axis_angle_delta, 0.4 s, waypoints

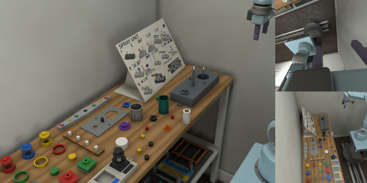R 288 -263 367, 0 0 -100, -6 -100 0, 72. Base. Camera -19 835 807, 53 -66 -53, -79 -61 -4

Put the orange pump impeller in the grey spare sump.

position: 6.1 7.0 -7.3; rotation: 0.00 0.01 -1.00 9.8; gripper: 3.2
base: 0.0 0.0 0.0
